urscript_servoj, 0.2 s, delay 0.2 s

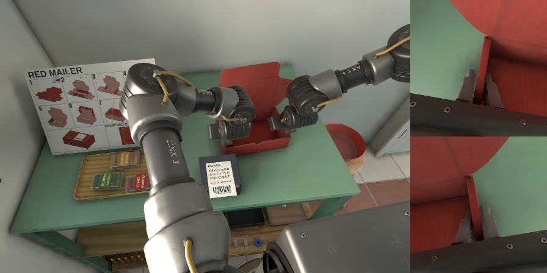R joints 95 5 -119 97 -66 -33 -1, 598 -84 26, 57 -6 -82, 2 -100 9, 15. L joints 95 13 -120 102 -65 -35 -5, 595 139 24, 56 8 -82, -2 -99 -10, 15. Torso joints 681. Base. Camera 58 261 706, 62 -8 -78, -18 -98 -4
servoj([1.6533, 0.0931, -2.0786, 1.6891, -1.1461, -0.5796, -0.0093]) # right
rq_move(220) # right
servoj([1.6559, 0.2306, -2.0868, 1.7763, -1.1264, -0.6104, -0.0826]) # left
rq_move(219) # left
set_torso([0.681])
set_base([0.000, 0.000, 0.0000])

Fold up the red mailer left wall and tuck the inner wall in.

servoj([1.6470, 0.1034, -2.0885, 1.7256, -1.1322, -0.6631, 0.0356]) # right
rq_move(185) # right
servoj([1.6502, 0.2549, -2.0904, 1.8204, -1.1011, -0.7047, -0.0391]) # left
rq_move(185) # left
set_torso([0.679])
set_base([0.000, 0.000, 0.0002])
